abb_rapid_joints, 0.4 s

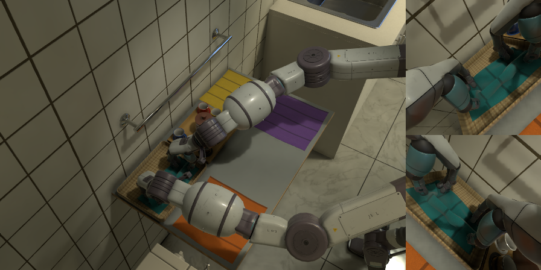R joints 104 -4 -94 51 -132 62 -112, 912 219 25, -2 -1 -100, 100 0 -2, 35, tips 21 31 153, 29 85 154, 6 86 154. L joints 81 33 -35 53 62 -62 -26, 958 384 25, -1 1 -100, -90 45 1, 33, tips 21 -32 153, 30 -85 155, 6 -86 154. Torso joints 444. Base. Camera 507 987 1278, 24 -58 -78, -94 -35 -2
T_ROB_R: MoveAbsJ [103.6,-4.0,-94.1,51.3,-132.1,62.2,-112.3], vmax, fine, tool0;
T_ROB_R: g_MoveTo 34.6;
T_ROB_R: Set_thumb [21.5,30.7,153.1];
T_ROB_R: Set_index [29.5,85.3,154.4];
T_ROB_R: Set_middle [5.5,86.1,154.5];
T_ROB_L: MoveAbsJ [81.4,33.0,-35.4,53.1,62.1,-62.2,-26.0], vmax, fine, tool0;
T_ROB_L: g_MoveTo 33.2;
T_ROB_L: Set_thumb [21.2,-31.6,153.1];
T_ROB_L: Set_index [29.9,-84.9,154.8];
T_ROB_L: Set_middle [6.1,-85.6,154.5];
Set_torso [443.7];
Set_base [0.0,0.0,0.0];

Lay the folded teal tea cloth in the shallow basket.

T_ROB_R: MoveAbsJ [103.5,-3.9,-94.2,51.6,-132.2,62.4,-112.0], vmax, fine, tool0;
T_ROB_R: g_MoveTo 44.9;
T_ROB_R: Set_thumb [21.5,23.7,153.0];
T_ROB_R: Set_index [30.4,91.7,154.3];
T_ROB_R: Set_middle [6.5,92.2,154.0];
T_ROB_L: MoveAbsJ [80.8,33.3,-35.2,53.7,62.4,-62.3,-25.9], vmax, fine, tool0;
T_ROB_L: g_MoveTo 46.9;
T_ROB_L: Set_thumb [21.2,-22.2,153.8];
T_ROB_L: Set_index [29.8,-93.5,154.5];
T_ROB_L: Set_middle [5.5,-91.7,155.0];
